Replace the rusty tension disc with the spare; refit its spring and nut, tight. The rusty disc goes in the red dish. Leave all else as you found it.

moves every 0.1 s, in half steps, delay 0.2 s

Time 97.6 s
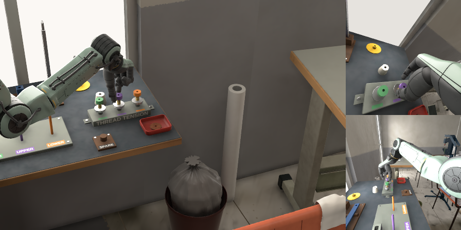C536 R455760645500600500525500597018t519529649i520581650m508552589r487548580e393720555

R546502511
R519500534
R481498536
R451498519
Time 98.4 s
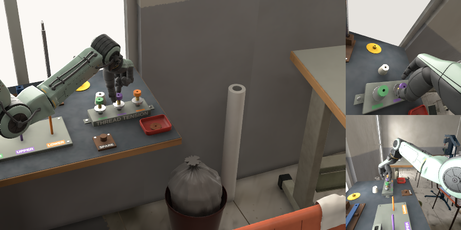C536 R455760645500600500525500597018t518530649i520581650m508552589r487548580e393720555

R546500511t499499500
R519502534t499499500
R479500537
R451498519
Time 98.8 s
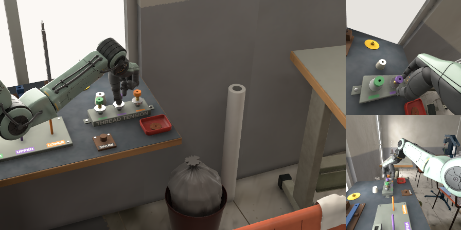C536 R461761642500600500525500597016t520532649i520582650m508552589r487548580e396719555

R453500488t504504500
R478500464t506507499
R517500464
R549500481t501500500
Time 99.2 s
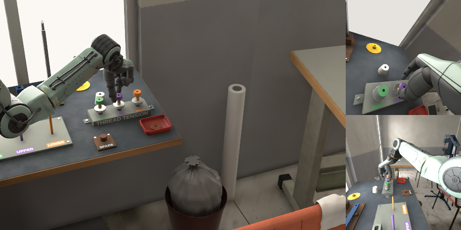C536 R454761644500600500525500597017t519530649i521581650m508552589r487548580e392721553

R546502511t499499500
R522502536
R481498536
R451498519
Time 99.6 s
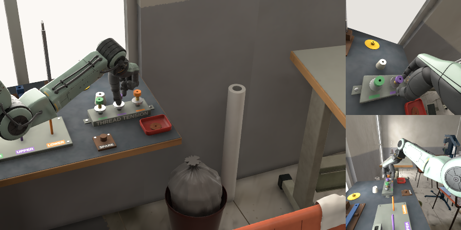C536 R461761642500600500525500597016t520532649i520582650m508552589r487548580e396719555

R453500488
R478498464t506507500
R517500464t502503500
R549502481
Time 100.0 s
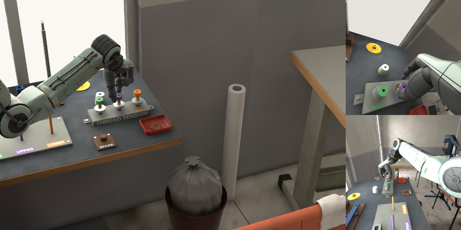C536 R455761645500600500525500597019t518529649i520581650m508552589r487548580e393720555

R546502511t499500500
R522502536
R481498536
R451498519
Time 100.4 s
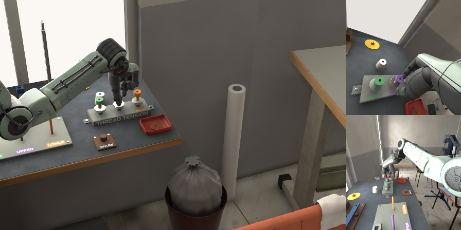C536 R462761643500600500525500597016t520532649i520581650m508552589r487548580e397718557

R451500488
R476498465t506507499
R519502464
R551502480t501500500
